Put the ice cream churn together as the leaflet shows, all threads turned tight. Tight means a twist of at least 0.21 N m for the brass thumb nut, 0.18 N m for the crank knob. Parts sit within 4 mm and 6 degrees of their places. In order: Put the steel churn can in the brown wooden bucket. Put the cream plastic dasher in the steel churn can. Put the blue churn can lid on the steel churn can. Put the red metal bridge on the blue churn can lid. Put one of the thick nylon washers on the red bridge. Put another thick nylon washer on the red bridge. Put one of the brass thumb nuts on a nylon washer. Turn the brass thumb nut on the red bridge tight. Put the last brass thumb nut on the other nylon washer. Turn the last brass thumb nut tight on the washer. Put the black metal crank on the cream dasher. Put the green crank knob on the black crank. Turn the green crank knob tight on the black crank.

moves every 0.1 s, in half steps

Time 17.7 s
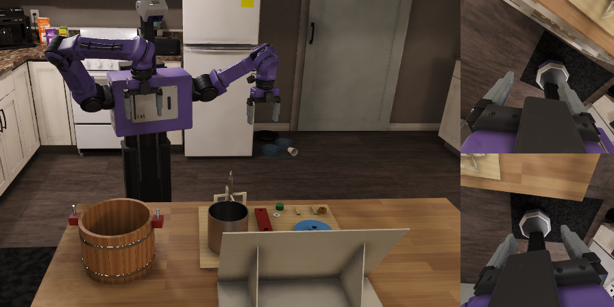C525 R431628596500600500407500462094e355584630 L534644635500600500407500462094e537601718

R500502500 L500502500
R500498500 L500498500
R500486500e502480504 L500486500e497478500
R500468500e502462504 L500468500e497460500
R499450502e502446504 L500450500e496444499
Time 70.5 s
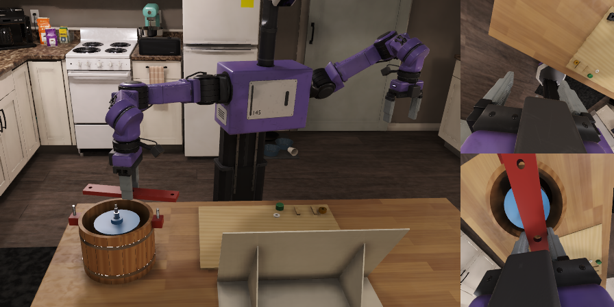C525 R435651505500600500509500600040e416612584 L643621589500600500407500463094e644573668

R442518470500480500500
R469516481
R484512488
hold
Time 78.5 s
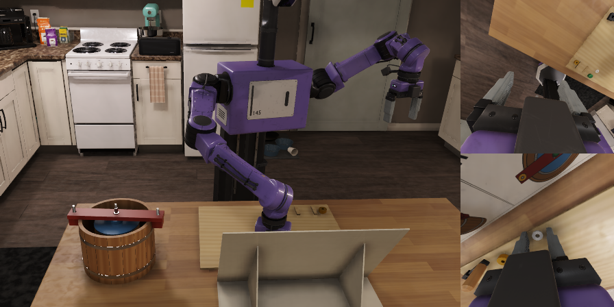C525 R535702502500600500403500526038e472631560 L643621589500600500407500463094e644573668

hold
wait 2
R498504499
R498504499501500498479
R498502499
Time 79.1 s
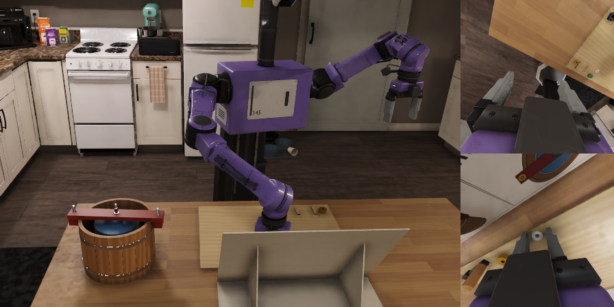C525 R535702502500600500404500526022e472631560 L643621589500600500407500463094e644573668

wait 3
R500504500500500500495
hold
hold
R498504499
hold
hold
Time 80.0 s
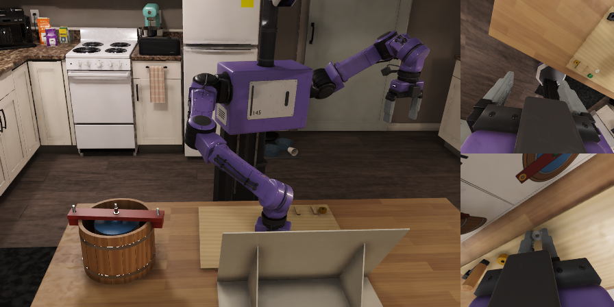C525 R535702502500600500404500526021e472631560 L643621589500600500407500463094e644573668

R490488500500502500504
R478472498500508500500
R452450500500518500500
R423438497503530500500
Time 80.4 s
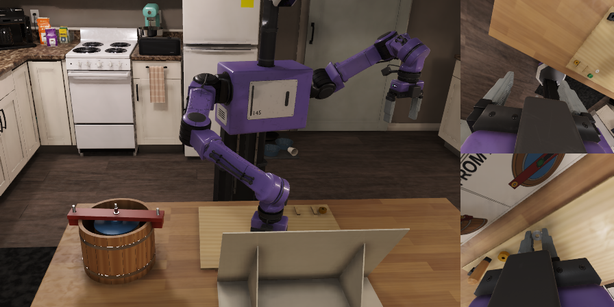C525 R530696502500600499405500532020e468628559 L643621589500600500407500463094e644573668

R394426498503540500500
R377418497503548500500
R368414499502552501500e418454516
R365414500503554500500
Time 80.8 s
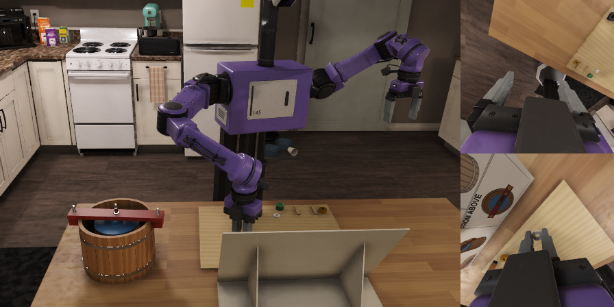C525 R510682502500600499418500557020e450622562 L643621589500600500407500463094e644573668

R363412498503554500500
R364412497503554500500
R364412497502554501500
R364414497502554501500
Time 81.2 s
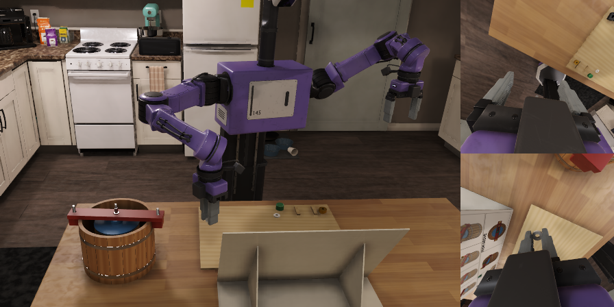C525 R488666502500600499439501579020e434616568 L643621589500600500407500463094e644573668

R360422496502554501500
R354432497503556500500
R347448496503556500500
R343464495503554500500
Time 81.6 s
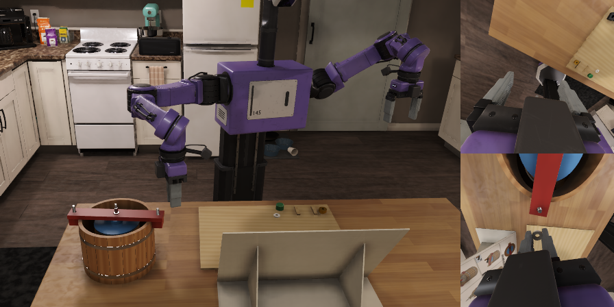C525 R463654503500600500468500595020e424612576 L643621589500600500407500463094e644573668

R340480493503554500500
R338488491502552501500
R337496490502550501500
R338500489502548501500e480502522
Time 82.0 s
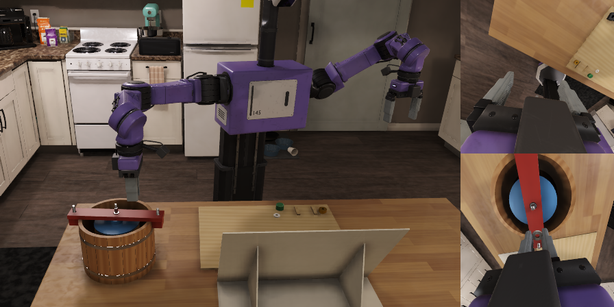C525 R436652502500600500498500600020e419611581 L643621589500600500407500463094e644573668

R332504486500550500500
R318506488501554498500
R314508493501556498500
R316508500501556498500
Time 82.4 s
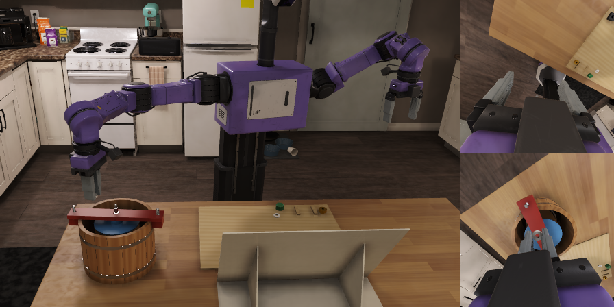C525 R410652502501600500524500597020e419612580 L643621589500600500407500463094e644573668

R337508503500550500500
R361506504500542500500
R388506506501534498500
R407506505501530496500
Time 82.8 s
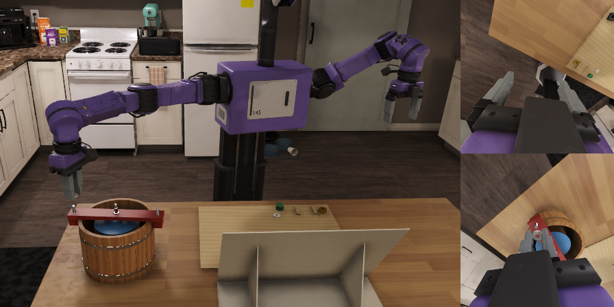C525 R399652502499600499535501594020e425611575 L643621589500600500407500463094e644573668

hold
R423506503
hold
R425506504
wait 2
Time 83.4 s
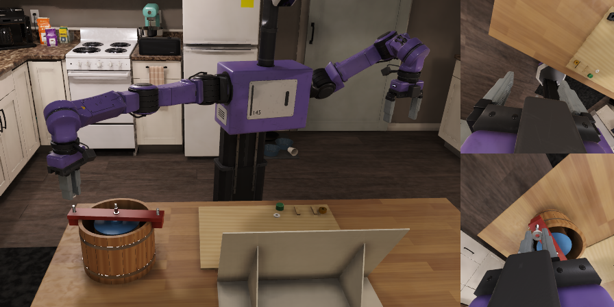C525 R398652502499600499536502593020e426611575 L643621589500600500407500463094e644573668

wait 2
R426504503
R426504500
R424504499
hold
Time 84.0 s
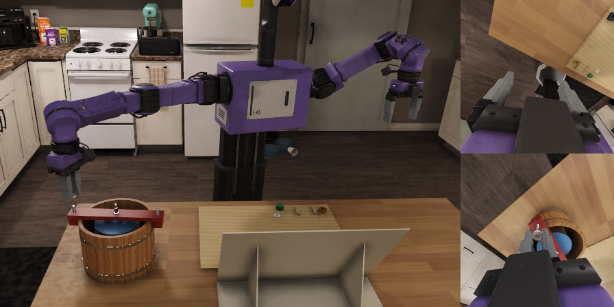C525 R398652502499600499536501593020e427611574 L643621589500600500407500463094e644573668

R422504502501524496500
hold
hold
hold
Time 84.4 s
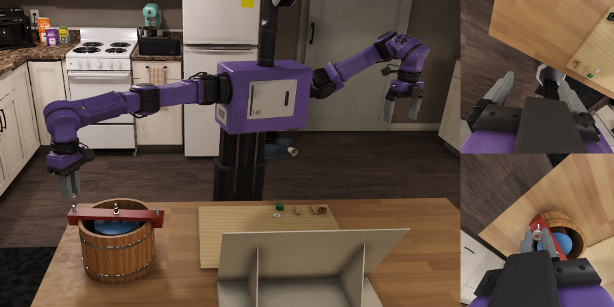C525 R398652502499600498536502593020e427611574 L643621589500600500407500463094e644573668

R426520503
R428536501
R426546503502524497500
R423544503
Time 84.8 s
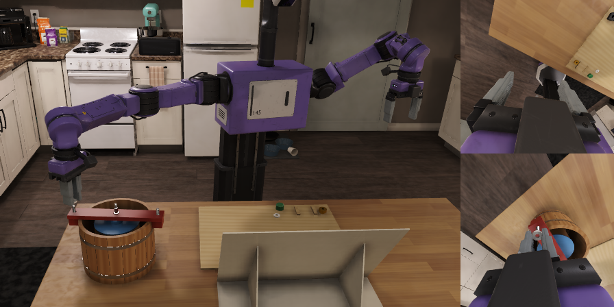C525 R398657502499600499536502593020e426612574 L643621589500600500407500463094e644573668

R422540505
R421536506
R421530506
R418530504
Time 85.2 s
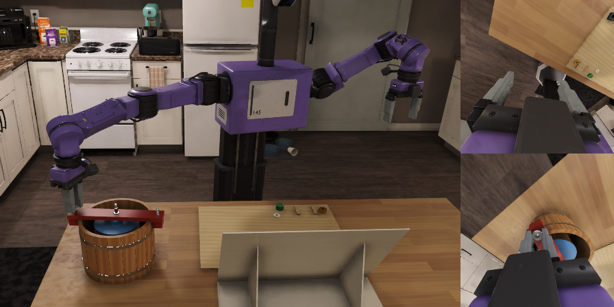C525 R399662502499600499536501593021e425615575 L643621589500600500407500463094e644573668

R419520502
hold
R419504505
hold
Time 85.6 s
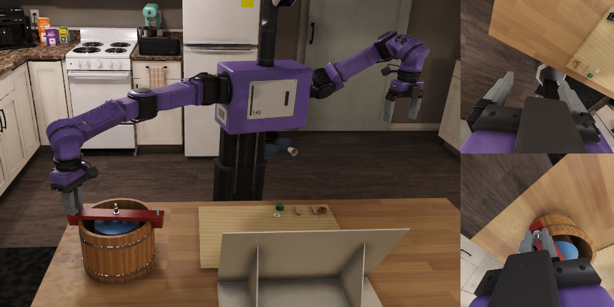C525 R399663502499600499536501593020e425615575 L643621589500600500407500463094e644573668

hold
R418502504501524498514
hold
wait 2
R419500505
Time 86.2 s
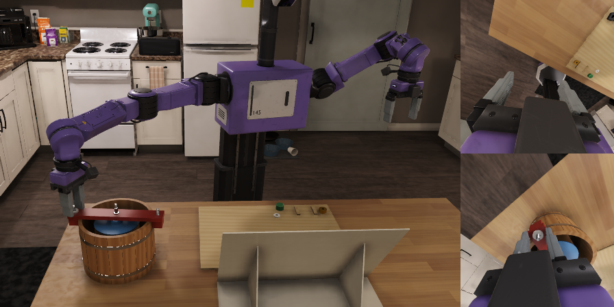C525 R398663502499600499536501593034e425615575 L643621589500600500407500463094e644573668

R422486505
R433468508504526495500
R477448513505524494500
R532440518505522494500
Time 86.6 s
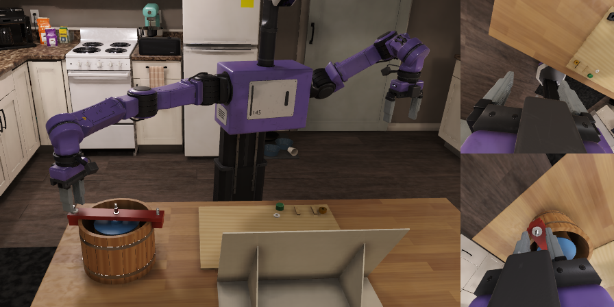C525 R400659502500600500537500593034e424614576 L643621589500600500407500463094e644573668

R592452532505520497500
R627470550504524498500
R645490562503526500500
R655506565501526498500
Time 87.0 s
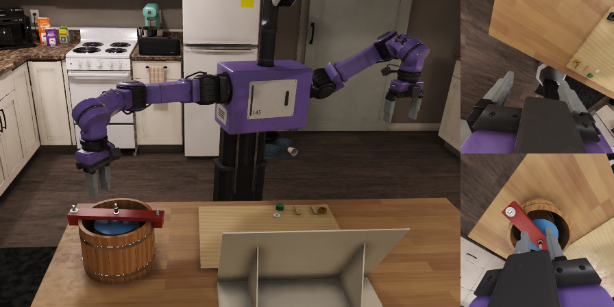C525 R418651510500600501549499587034e412613589 L643621589500600500407500463094e644573668

R655522565501526498500
R652534562502528497500
R651544561502528497500
R648550561502528497500
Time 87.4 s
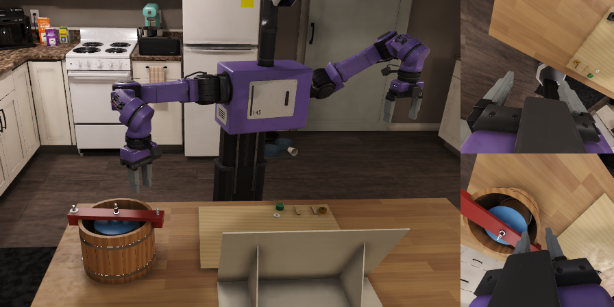C525 R444655521500600500562500578034e408615596 L643621589500600500407500463094e644573668

R648554561502528497500
R649554563502528497500
R649554563502528497500e535496443
R649554563501526498503e546496429
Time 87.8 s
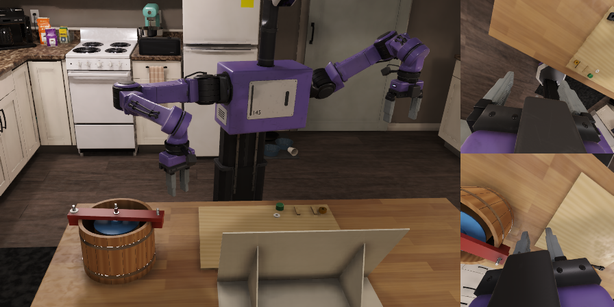C525 R469663532500600501574500567034e409615594 L643621589500600500407500463094e644573668

R648554561501526498500e558498418
R648552561501526498500e573500405
R649554563502528497500
R649554563502528497500
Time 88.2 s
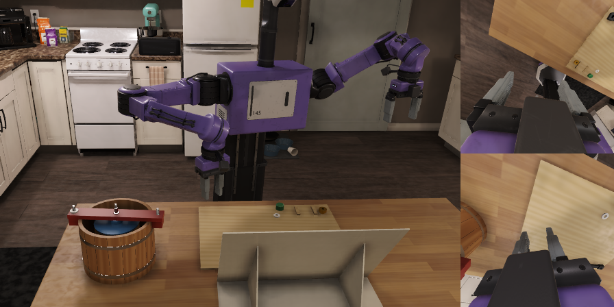C525 R494672542499600501584500554037e416617584 L643621589500600500407500463094e643573668

R649552563501528496500
R648552564500528497500
R648552564501526498500e653528397
R645552565501526498500e670534405
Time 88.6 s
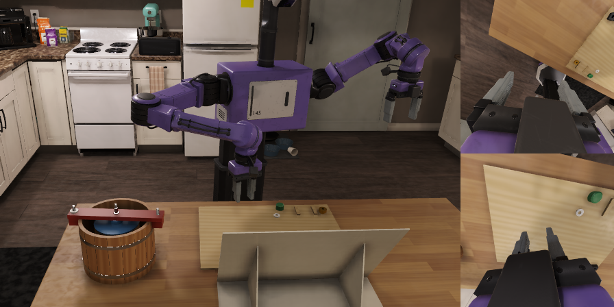C525 R519680552500600501592500540037e430620571 L643621589500600500407500463094e643573668

R636550560501524498500e673538421
R623544554500522497500
R594534542500518497500
R568526531500514497500
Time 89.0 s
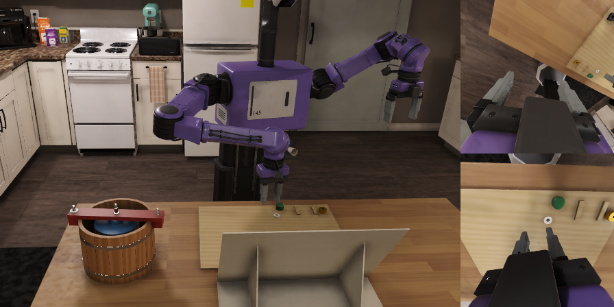C525 R540687562500600501596500527037e448626563 L643621589500600500407500463094e643573668

R536516516
R515510507
R503506500501500498500
hold
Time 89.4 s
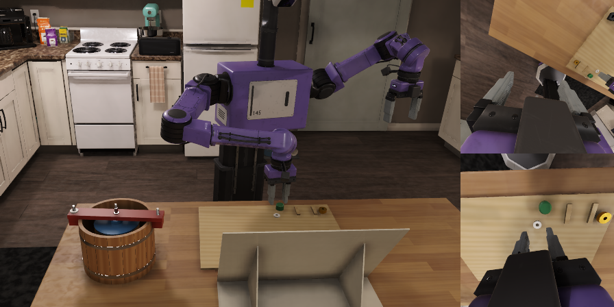C525 R545689564501600501597499524037e453627562 L643621589500600500407500463094e643573668

hold
hold
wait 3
R497504500
hold
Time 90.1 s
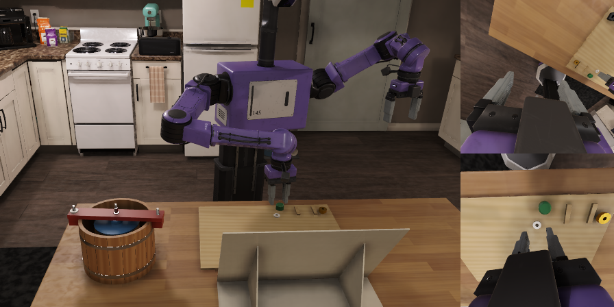C525 R545689564501600501597499524037e453627561 L643621589500600500407500463094e643573668

hold
hold
hold
R497522498
R497544498
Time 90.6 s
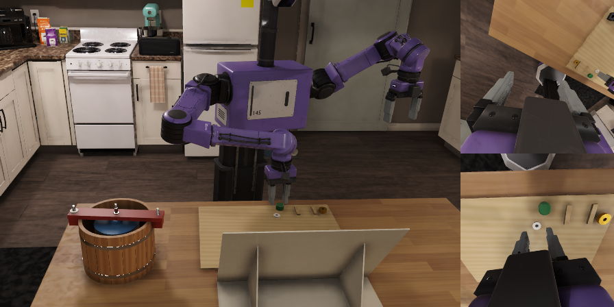C525 R545690564501600501597499524037e453628562 L643621589500600500407500463094e643573668

R497566498
R498572499
R497562500
R498542499
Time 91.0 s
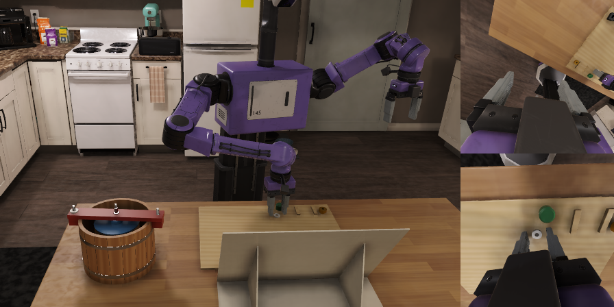C525 R545701565501600501597499524037e454632562 L643621589500600500407500463094e643573668

R496524499
hold
hold
hold
R497504498
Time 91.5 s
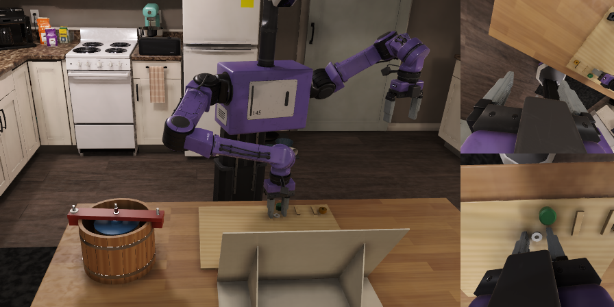C525 R545702565501600501597499524037e455633562 L643621589500600500407500463094e643573668

R497502498501500498480
hold
hold
R497504498502500501495
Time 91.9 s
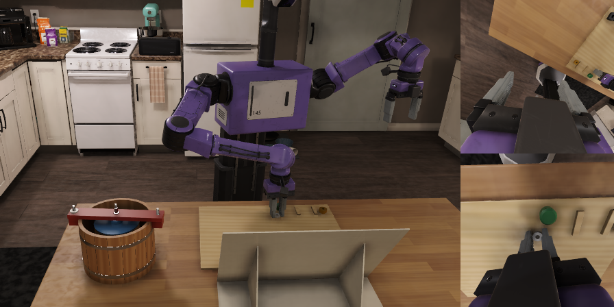C525 R545702565501600501597499524021e454633562 L643621589500600500407500463094e643573668

hold
hold
hold
R496486499500500500504
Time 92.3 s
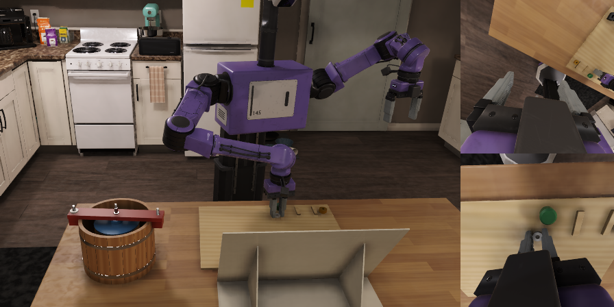C525 R545702565500600501597499524021e455633562 L643621589500600500407500463094e643573668

R491466495
R475440483
R452426467500502500500
R421426445
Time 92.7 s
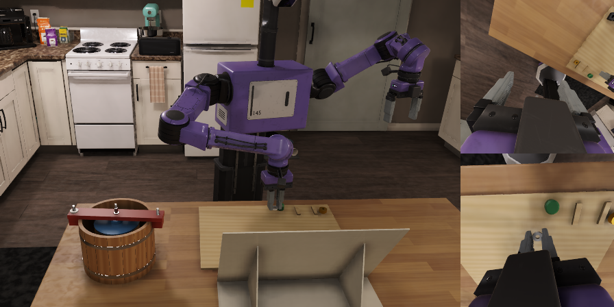C525 R541691562501600501597499524020e451629562 L643621589500600500407500463094e643573668

R395434427e464458507
R378444416502502501500
R373446412
R373446412
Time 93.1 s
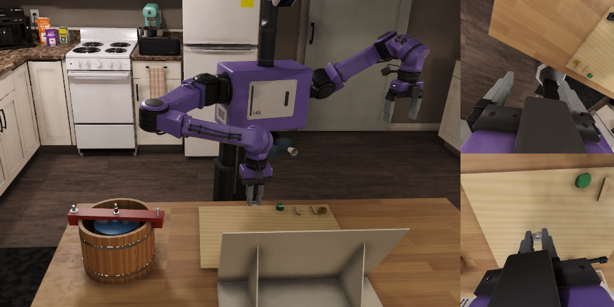C525 R521681548501600501597499523020e435622568 L643621589500600500407500463094e644573668

R373446412502502501500
R373446412
R373446412500502500500
R375446410500502500500
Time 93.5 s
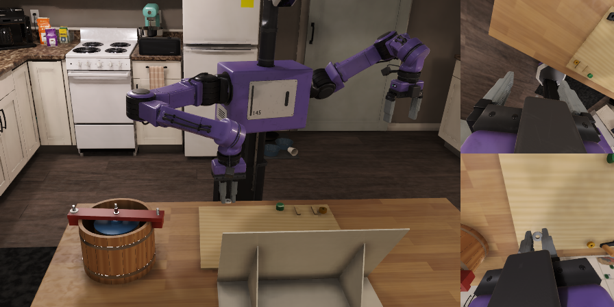C525 R500671534501600501598499522020e423617577 L643621589500600500407500463094e644573668

R376448412
R376446412502502501500
R376448412
R376448412500504503500
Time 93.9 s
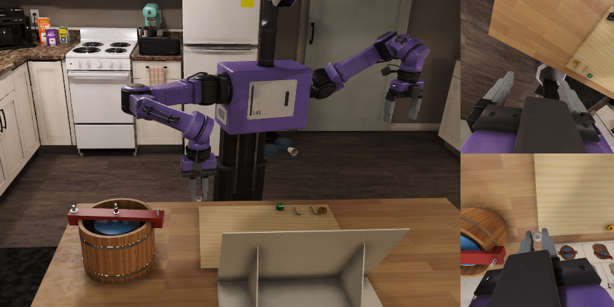C525 R479661520501600501598499521020e418614581 L643621589500600500407500463094e644573668

R376452412e516478487
R384458415e522484479
R397466423e525482479
R423480439500500500500
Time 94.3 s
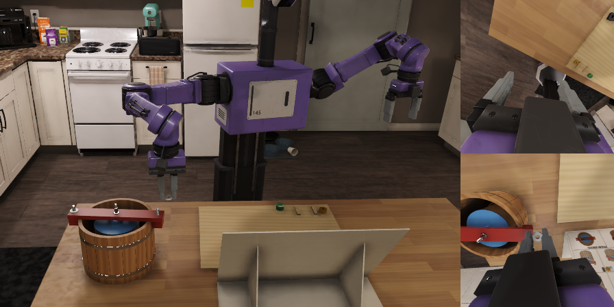C525 R460653507500600501598499519020e419612580 L643621589500600500407500463094e644573668

R446488455
R471496472
R487500484
R495504491
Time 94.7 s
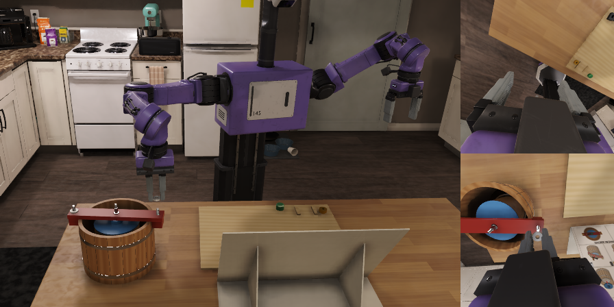C525 R455652503500600500598500519020e421611579 L643621589500600500407500463094e643574668

hold
hold
hold
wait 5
R503504492
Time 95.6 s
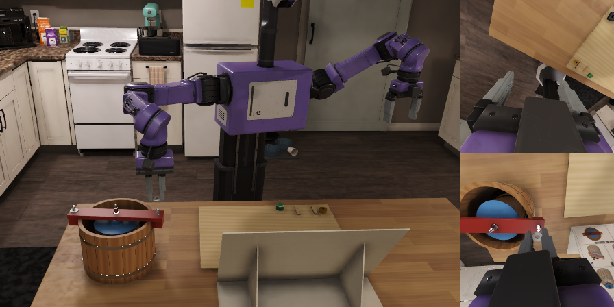C525 R455652503500600500598500519020e421611579 L643621589500600500407500463094e643574668

hold
hold
hold
hold
R502520491
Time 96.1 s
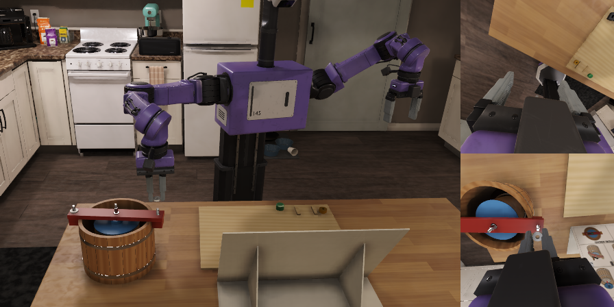C525 R455652502500600500598500519020e422611578 L643621589500600500407500463094e643574668

R503534490
R504544488
R503542490
R503540492
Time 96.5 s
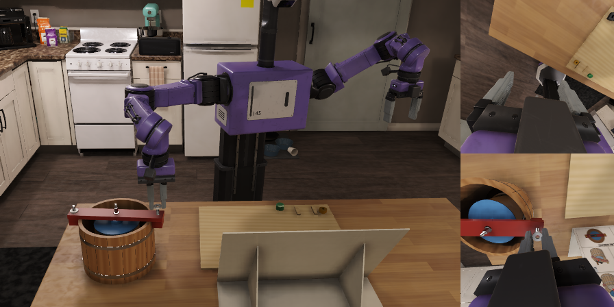C525 R456658501500600501598500519020e422612578 L643621589500600500407500463094e643574668

R501536496
R499534494
R499538494
R499538494
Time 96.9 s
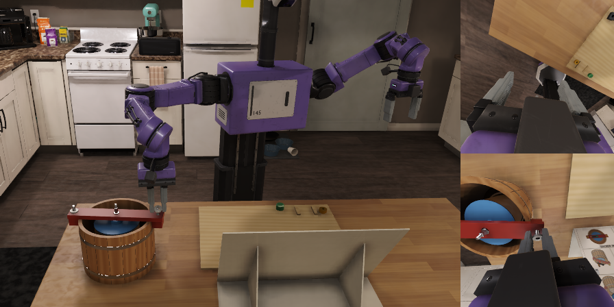C525 R455661501500600499598501519021e422613578 L643621590500600500407500463094e643574668

hold
hold
hold
hold
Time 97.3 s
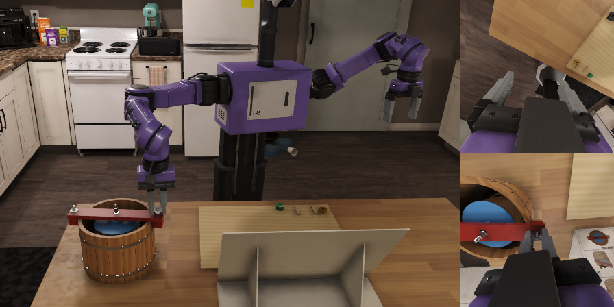C525 R455662502500600500598500519021e422614578 L643621589500600500407500463094e643574668

hold
R502514494
R503510492
R503510492503498500500
R505510494501494498500
R504510495
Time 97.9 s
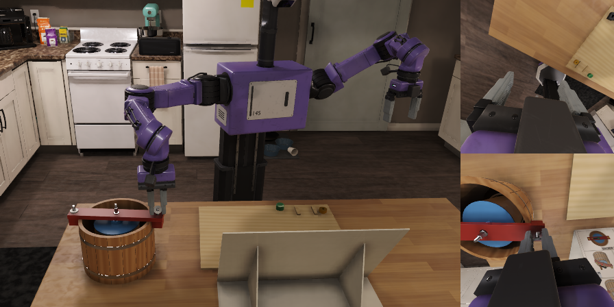C525 R455662502500600500598500520021e422614578 L643621589500600500407500463094e643574668

R504510495501496498500
R502510497501502498500
R500510497503506500500
R501510496501508498500
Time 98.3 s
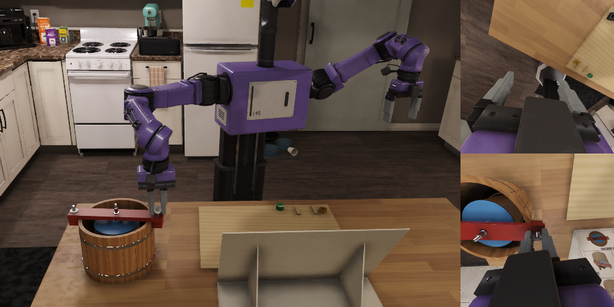C525 R455662502500600500598500520021e421614578 L643621589500600500407500463094e643574668

R499510494503508500500
R501510493
R500510490
R502510491501498498500
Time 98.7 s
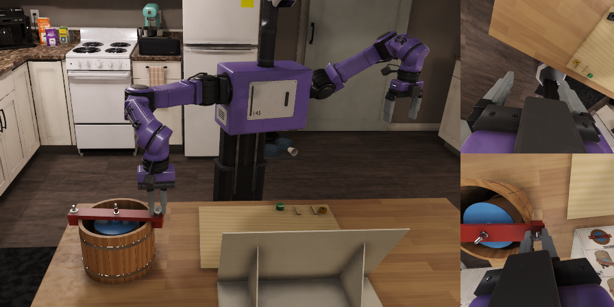C525 R455662502500600500599500516021e422614578 L643621589500600500407500463094e643574668

R503510490501494498500
R503510492
R502510494
hold
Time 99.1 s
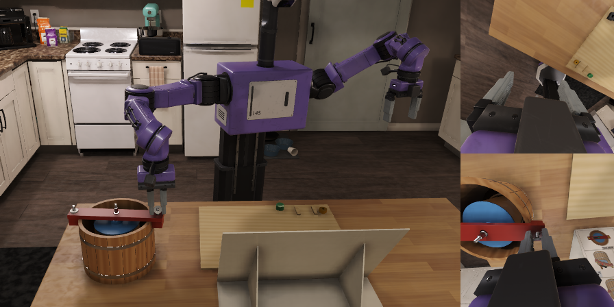C525 R455662502500600500598500519021e422614578 L643621589500600500407500463094e643574668

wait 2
R503510492
R503510490
R505510491501496498500
R505510494501494498500
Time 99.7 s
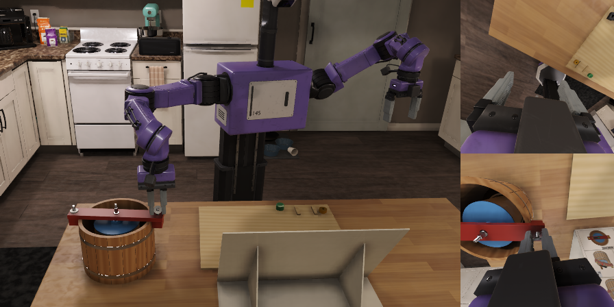C525 R455662501500600500598500519021e422614578 L643621589500600500407500463094e643574668

R505510497
R504510498
R503510500501502498500
R500510500501504498500
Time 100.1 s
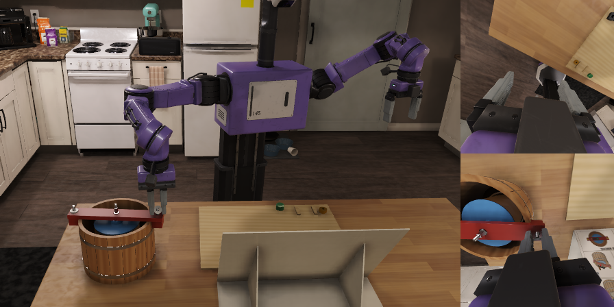C525 R455662501500600500598500521021e422614578 L643621589500600500407500463094e643574668

R498510499503508500500
R498510496504508498500
R498510493
R500510490
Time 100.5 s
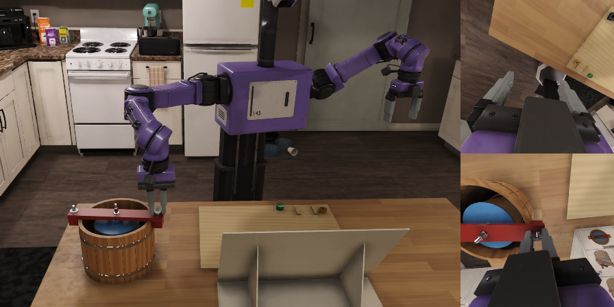C525 R455662502500600500599500517021e422614578 L643621589500600500407500463094e643574668

R503510490501498498500
R503510490500494500500
R503510492
R502510494
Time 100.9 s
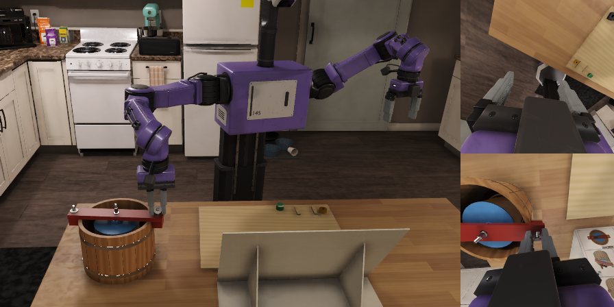C525 R455662502500600500598500518021e422614578 L643621589500600500407500463094e643574668

hold
hold
hold
R502498494
R502484494
